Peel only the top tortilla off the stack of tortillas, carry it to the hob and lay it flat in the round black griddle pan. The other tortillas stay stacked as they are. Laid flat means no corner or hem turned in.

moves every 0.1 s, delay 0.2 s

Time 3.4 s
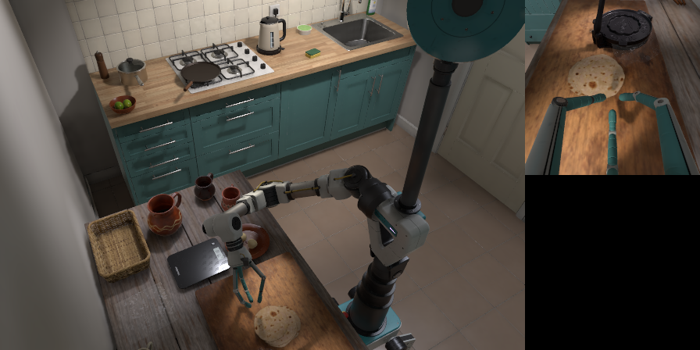C544 R491823427530577443405532494031t500478699i519511700m481511700e507804540

hold
hold
R502500499
R505507495
R508515490
R511520486
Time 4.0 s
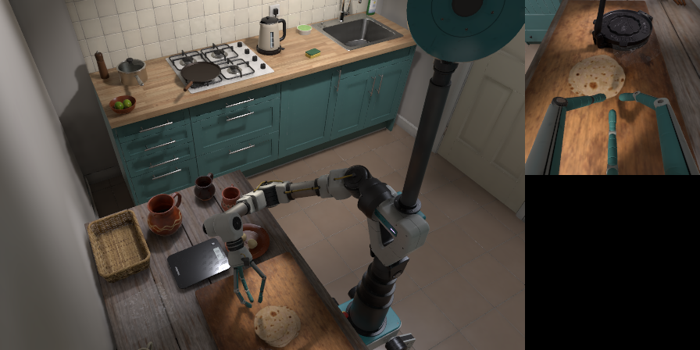C544 R491823427530577443405532494031t500478699i519511700m481511700e507804540

R512519485
R511512485
R509506486
R508502487
R507500488
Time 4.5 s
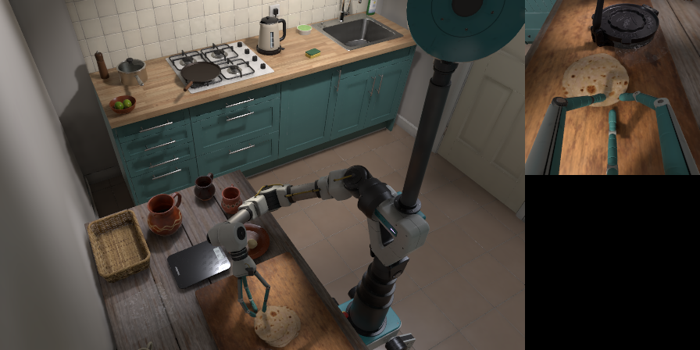C544 R495830421530577443405532494031t500478699i519511700m481511700e508808538

R506498491
R504496495
R502492498m498501500
R502490499
R502488498
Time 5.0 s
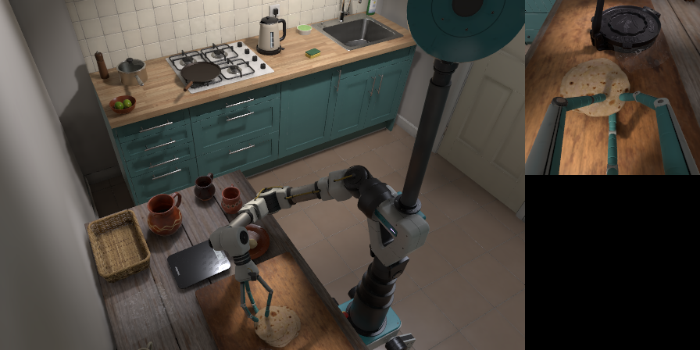C544 R497830418530577443405532494031t500478699i519511700m481511700e507809535

R502489498m501500500
R502492498m501500500
hold
hold
hold
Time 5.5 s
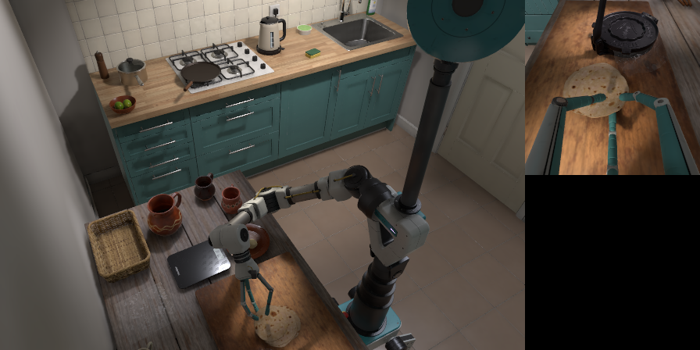C544 R497826417529577443405532494031t500478699i519511700m481511699e507807534

R501498500t500505500i495497500m504497500
hold
R501497500t500505500i495497500m504497500
Rt500505500i495497500m504498500
R501497499t500505500i495497500m504498500
Rt500505500i495497500m504498500
R502497499t500505500i495497500m504497500
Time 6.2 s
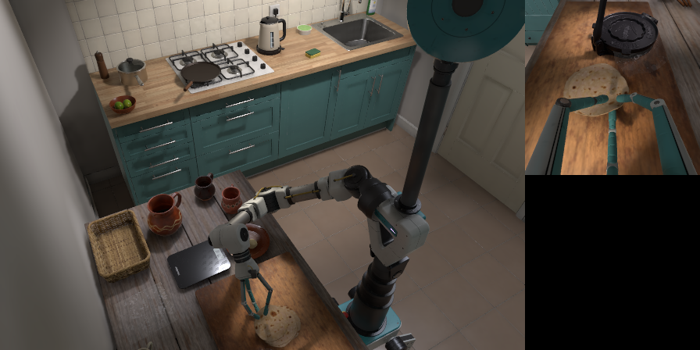C544 R497826417530577443405532494018t500485699i513507700m486508699e506807534

Rt500505500i495497500m504497500
R502497500t500505500i495497500m504497500
R501495500t500505500i495497500m505498500
R502488498t500505500i494497499m506497499
R504480496t500506500i493496499
